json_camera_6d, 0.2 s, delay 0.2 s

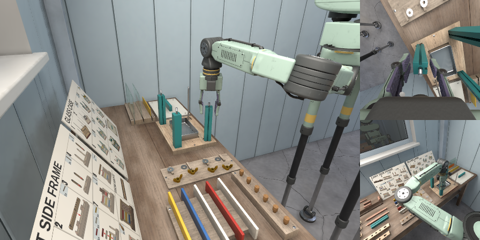R 119 -43 889, 1 88 48, -100 -3 8, 47. Base. Camera 1252, -1 -89 -45
{"arm": {"position": [0.119, -0.043, 0.889], "rotation": [-0.079, 0.482, -0.872, -0.997, -0.027, 0.076], "gripper": 0.047}, "base": [0.000, 0.000, 0.000]}

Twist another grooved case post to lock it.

{"arm": {"position": [0.119, -0.043, 0.889], "rotation": [-0.079, 0.455, -0.887, -0.997, -0.026, 0.076], "gripper": 0.007}, "base": [0.000, 0.000, 0.000]}
